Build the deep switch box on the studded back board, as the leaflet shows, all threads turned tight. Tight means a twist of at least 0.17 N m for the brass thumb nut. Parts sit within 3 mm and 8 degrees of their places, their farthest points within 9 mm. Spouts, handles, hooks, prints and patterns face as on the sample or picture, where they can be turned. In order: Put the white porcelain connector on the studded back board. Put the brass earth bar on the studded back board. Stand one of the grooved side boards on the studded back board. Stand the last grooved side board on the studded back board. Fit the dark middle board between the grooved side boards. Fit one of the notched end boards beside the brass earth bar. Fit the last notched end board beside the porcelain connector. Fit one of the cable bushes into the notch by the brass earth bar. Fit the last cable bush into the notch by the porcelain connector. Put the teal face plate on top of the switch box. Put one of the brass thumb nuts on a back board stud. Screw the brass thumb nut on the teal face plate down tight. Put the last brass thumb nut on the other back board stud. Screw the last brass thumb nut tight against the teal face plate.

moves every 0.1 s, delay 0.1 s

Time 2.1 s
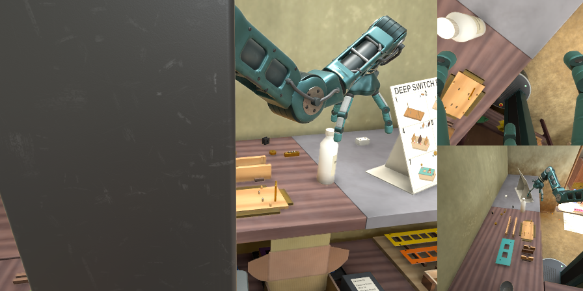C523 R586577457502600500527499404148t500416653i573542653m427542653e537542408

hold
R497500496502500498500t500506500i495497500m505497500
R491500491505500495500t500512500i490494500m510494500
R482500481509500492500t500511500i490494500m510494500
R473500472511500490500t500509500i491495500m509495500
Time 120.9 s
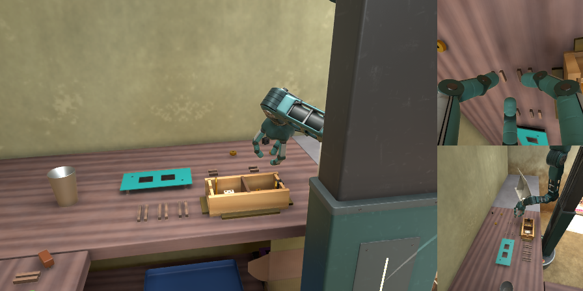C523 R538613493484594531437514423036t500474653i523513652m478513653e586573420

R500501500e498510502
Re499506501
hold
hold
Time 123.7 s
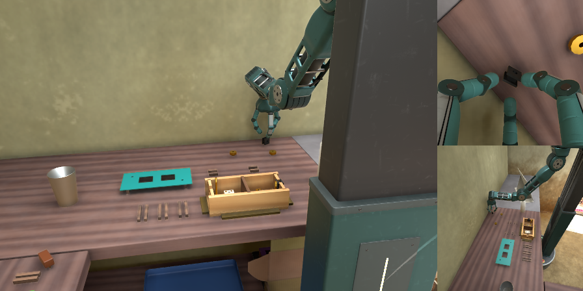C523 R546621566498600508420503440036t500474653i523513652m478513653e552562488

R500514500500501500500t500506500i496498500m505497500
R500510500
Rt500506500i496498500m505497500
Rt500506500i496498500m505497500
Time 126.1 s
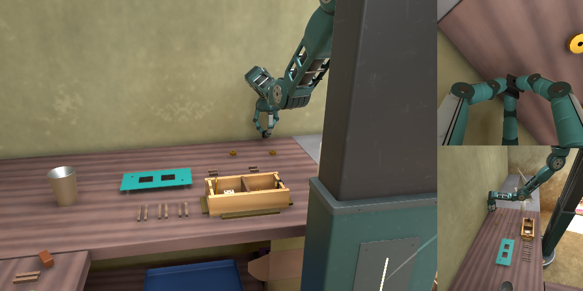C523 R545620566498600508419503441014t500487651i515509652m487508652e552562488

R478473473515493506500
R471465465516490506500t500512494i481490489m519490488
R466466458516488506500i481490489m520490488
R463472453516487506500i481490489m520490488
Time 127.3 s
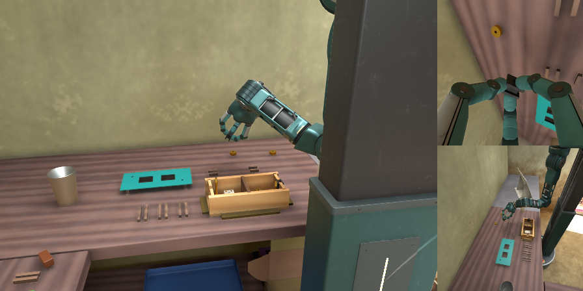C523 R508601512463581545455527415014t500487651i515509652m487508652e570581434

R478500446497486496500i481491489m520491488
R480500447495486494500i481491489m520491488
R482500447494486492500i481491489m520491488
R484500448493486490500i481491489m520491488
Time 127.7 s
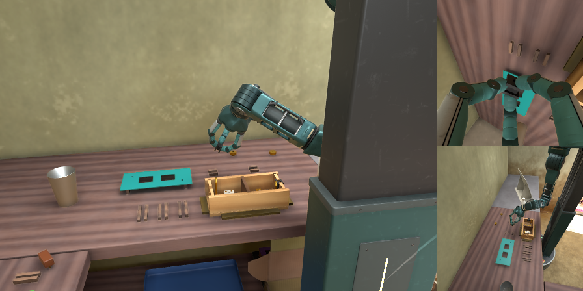C523 R499601489461585535474526407014t500487651i515509652m487508652e575580433

R485503448491486488500i481491489m520491488
R487506449490486486500i481491489m520491488
R489513454489487484500i481491489m520491488
R491522461488488482500i480491489m520491488
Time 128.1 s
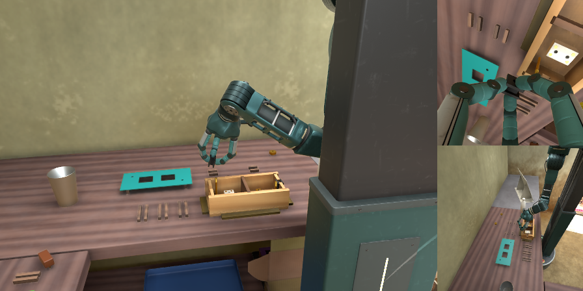C523 R494603467472594518497518402014t500487651i515509652m487508652e570581436

R493523473488492483500t500511494i480491489m520491488
R496518486490495485500i480491489m520492488
R498509495493498490500i480491489m520492488
R499503499i480491488m520492488
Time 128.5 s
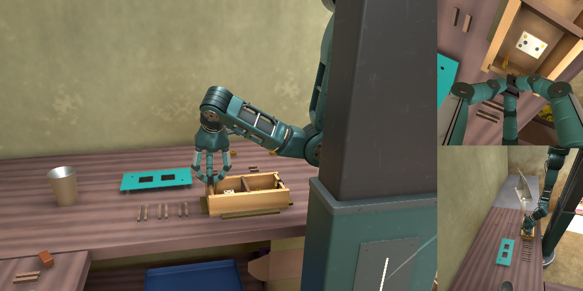C523 R492611457494600502510502401014t500487651i515509652m487508652e559580437

R500500500499500499500i480491488m520492488
Ri480491489m520492489
Ri480492489m520492488
Ri480492489m520492488
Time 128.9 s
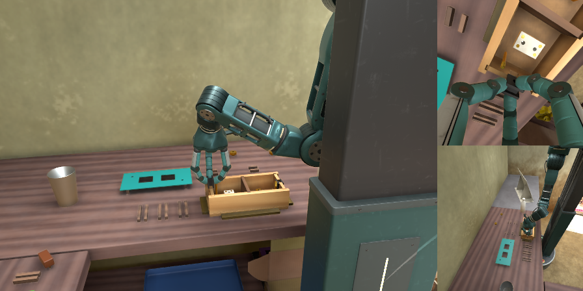C523 R492612456496600500510500400014t500487651i515509651m487508652e557580437

R500501500501500500500i480492489m520492489
Ri480492489m520492489
Ri480492489m521492489
Ri480492489m521492489
Ri480492489m521492488
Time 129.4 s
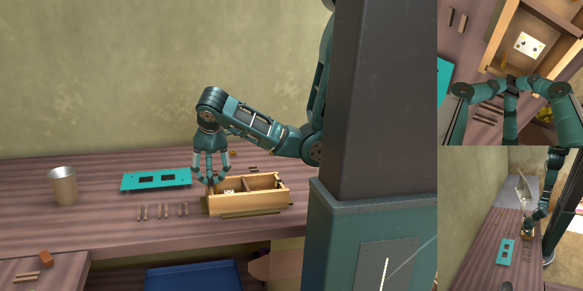C523 R492612456496600501510501401014t500487651i515509651m487508652e557580437

Ri480492489m521492488
R501500500500500501500i480492489m521492488
Ri480492489m521492488
R500501500499500501500i480492489m521492488
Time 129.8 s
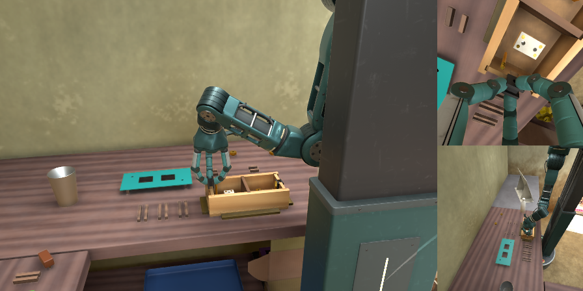C523 R492612456495600501510501401014t500487651i515509651m487508652e557580437

R500502500i480492489m521492488
R500505500t500511495i480492489m521492488
R500507500i480492489m521492488
R500507500i480492489m521492488
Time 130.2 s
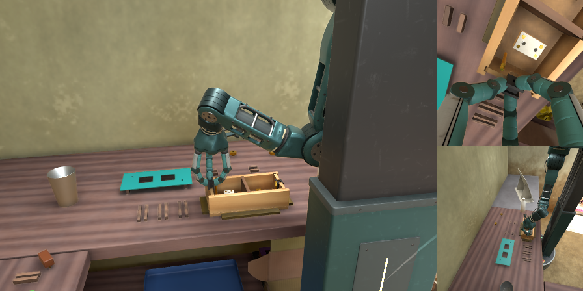C523 R492613456495600500510500400014t500487651i515509651m487508652e558580437

R501505500i480492489m521492488
R501504500i480492489m521492488
R500502500i480492489m521492488
Ri480492489m521493488
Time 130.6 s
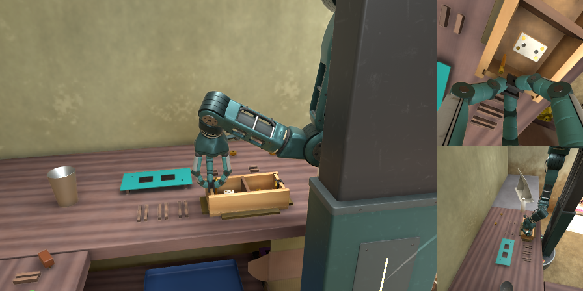C523 R492615456494600500510500401014t500487652i515509651m487508652e559580437

Ri480492489m521493488
Rt500510495i482493490m519493489
Rt500504498i491497496m509497496
Rt500499500i500500501m500500501
Ri501500500m499500500
Rt500499500i501501500m499501500
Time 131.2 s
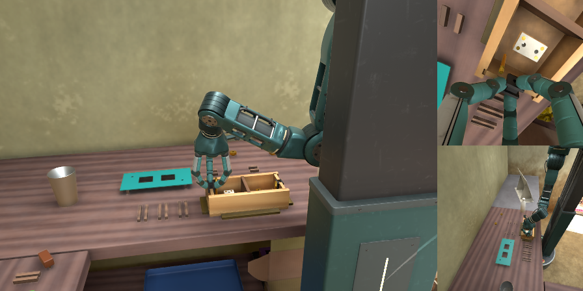C523 R492615456495600500510500401017t500486652i516509652m486508653e559580437

Rt500498500i501501499m499501499
Rt500496499i503502499m497502499
Rt500492500i506503500m495503499
Rm495503500
Ri502501501m497502501
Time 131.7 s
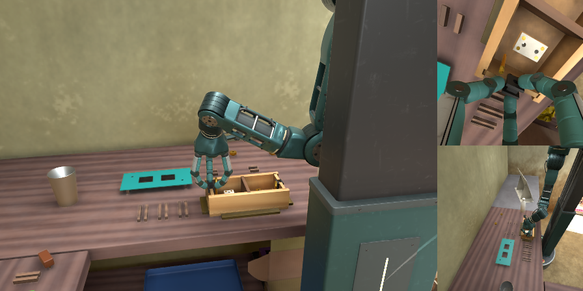C523 R492615456495600500510500401024t500481651i519511651m483510652e559580437

Ri499499501
R500497500500500499500
R500492500500500498500
R499489500500500497500
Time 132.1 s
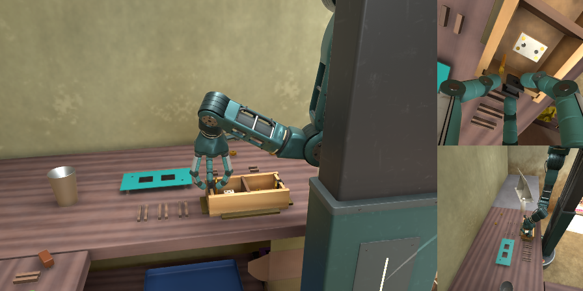C523 R492615456495600500510500400031t500477652i521512653m479512653e559580437

R499489500500500496500i498499500m502499500
R499492500500498497500t500504501i495497500m505497500
R500495500500494498500
R500497499500489500500t500504500i495497499m505497499
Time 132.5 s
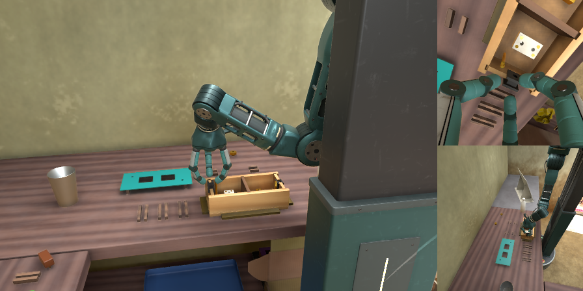C523 R492611456500600500511500401028t500477652i519511653m481511653e555580437

R500499499500484500500t500506500i495497500m505497500
R501500499500480500500t500506500i495497500m505497500
R500500499500479500500t500505500m505497500
R500500499500480500500t500506500i495497500m505497500
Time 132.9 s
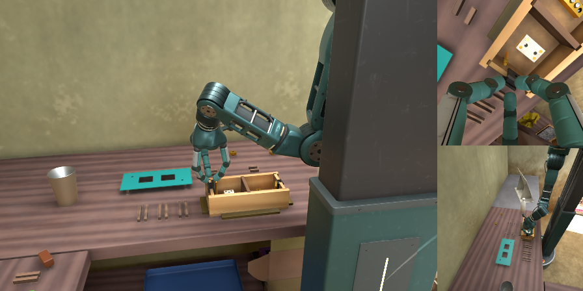C523 R492610456500600500532500405014t500484653i513508653m487508653e557580437

R500500499500480500500t500505500i495497500m505497500
R500501499500484501500t500505500i495497500m505497500
R500501500500489501500t500506499i495497499m505497499
R500503500500494500500t500502500i498499499m503498499
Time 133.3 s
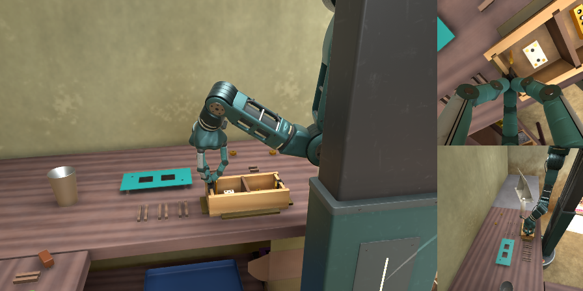C523 R492610456500600500557500418002t500490653i508505653m492505653e562580437

R500505500t500504498i494496497m506496497
R500510500t500504498
R500513500
R500514500t500504498
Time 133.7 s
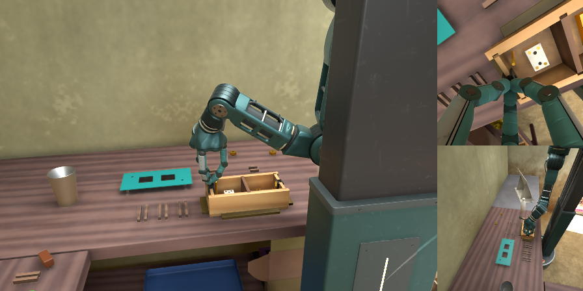C523 R492612456500600500562500421000t500492653i507504653m493504653e563581437

R501511500
R501507500
Rt500506497i492495495m508495495
Rt500509495i488493492m512493492
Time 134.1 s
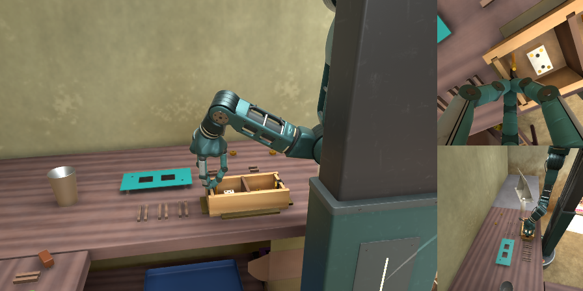C523 R492615456500600500561501421000t500492652i507504653m493504653e565581437

Ri487493492m513493492
hold
R500499500501500503500t500502499i494497496m506497496
R499491501502501509500t500482502i514508501m486508501
